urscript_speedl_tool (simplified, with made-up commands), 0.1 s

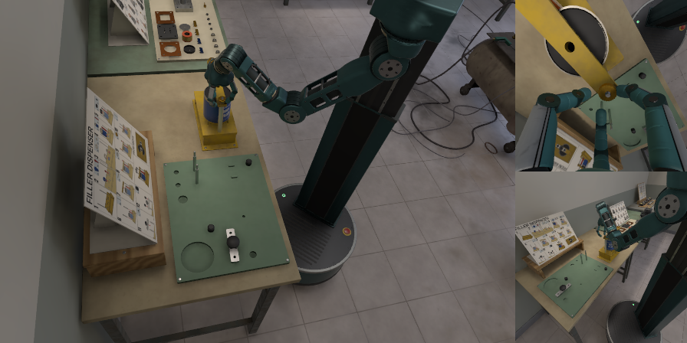R -17 962 1029, 0 100 0, 57 0 -82, 40, tips 0 -26 152, 29 17 154, -22 13 152. Base. Camera 1974, 11 80 59, 99 -13 0

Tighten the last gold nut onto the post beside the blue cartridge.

speedl(in_tool([0.045, 0.077, -0.004, 0.00, 0.00, 0.00]), a=5)
rq_move(196)
set_thumb([0.000, 0.000, 0.000])
set_index([-0.011, -0.009, -0.007])
set_middle([0.000, 0.000, 0.000])
set_base([0.000, 0.000, 0.00])
